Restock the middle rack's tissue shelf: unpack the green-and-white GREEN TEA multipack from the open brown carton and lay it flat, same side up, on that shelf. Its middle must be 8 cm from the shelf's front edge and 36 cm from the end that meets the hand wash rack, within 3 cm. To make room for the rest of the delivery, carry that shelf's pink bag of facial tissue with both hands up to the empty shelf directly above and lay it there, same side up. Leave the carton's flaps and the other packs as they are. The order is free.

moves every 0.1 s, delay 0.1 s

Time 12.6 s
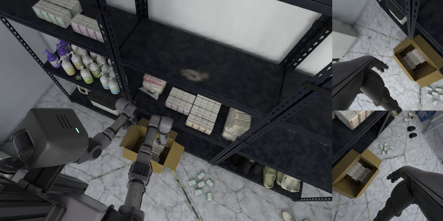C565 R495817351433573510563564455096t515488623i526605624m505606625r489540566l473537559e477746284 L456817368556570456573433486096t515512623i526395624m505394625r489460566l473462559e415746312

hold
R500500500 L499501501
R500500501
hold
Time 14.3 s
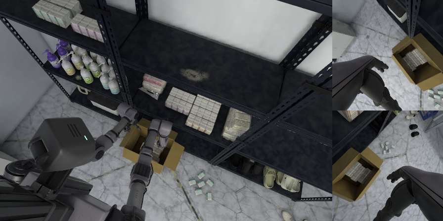C565 R495833351433573510563564455096t515488623i526605624m505606625r489540566l473537559e478759285 L455833369556570456573433486096t515512623i526395624m505394625r489460566l473462559e415759313

R500521500e500521500 L500521500e500521500
R500522500e500521500 L500522500e500521500
R500521500e500521500 L500521500e500521500
R500519500e500520500 L500519500e500520500
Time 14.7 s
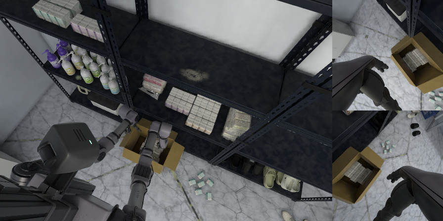C565 R495842351433573510563564455096t515488623i526605624m505606625r489540566l473537559e478768285 L455842369556570456573433486096t515512623i526395624m505394625r489460566l473462559e415768313

R500519500e500520500 L500519500e500520500
R500519500e500521500 L500519500e500521500
R500520500e500521500 L500521500e500521500
R500521500e500521500 L500521500e500521500
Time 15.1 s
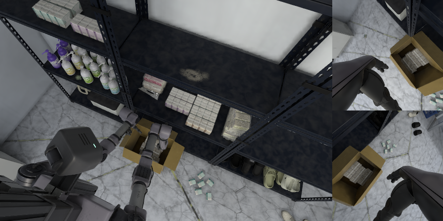C565 R495850351433573510563564455096t515488623i526605624m505606625r489540566l473537559e478776285 L455850369556570456573433486096t515512623i526395624m505394625r489460566l473462559e415776313

R500520500e500521500 L500520500e500521500
R500521500e500521500 L500521500e500521500
R500521500e500521500 L500521500e500521500
R500521500e500521500 L500521500e500521500
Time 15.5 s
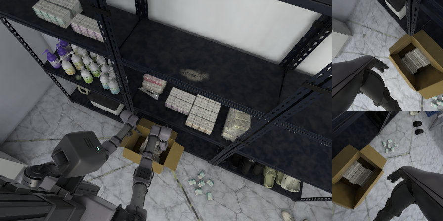C565 R495859351433573510563564455096t515488623i526605624m505606625r489540566l473537559e478785285 L455859369556570456573433486096t515512623i526395624m505394625r489460566l473462559e415785313

R500521500e500522500 L500521500e500521500
R500521500e500521500 L500521500e500521500
R500520500e500521500 L500520500e500521500
R500521500e500521500 L500521500e500521500
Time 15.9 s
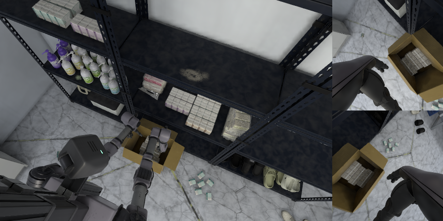C565 R495868351433573510563564455096t515488623i526605624m505606625r489540566l473537559e478794285 L455868369556570456573433486096t515512623i526395624m505394625r489460566l473462559e415794313

R500521500e500520500 L500521500e500520500
R500520500e500520500 L500520500e500520500
R500520500e500521500 L500520500e500521500
R500520500e500522500 L500520500e500522500
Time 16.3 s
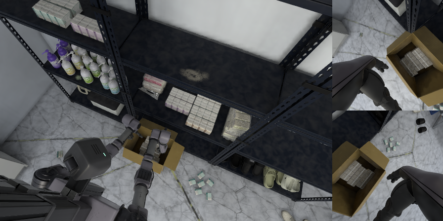C565 R495877351433573510563564455096t515488623i526605624m505606625r489540566l473537559e478802285 L455877369556570456573433486096t515512623i526395624m505394625r489460566l473462559e415802313

R500518500e499521500 L500518500e500521499
R500515500e498522499 L500515500e500522498
R500510500e498516499 L500510500e500516498
R500505500e499507500 L500505500e500507499
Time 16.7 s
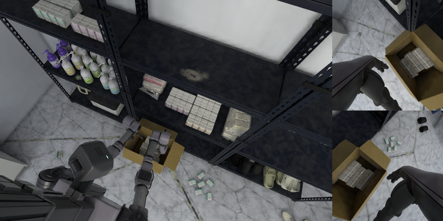C565 R495884351433573510563564455096t515488623i526605624m505606625r489540566l473537559e478813285 L455884369556570456573433486096t515512623i526395624m505394625r489460566l473462559e415813313

hold
hold
L500500500
hold
hold
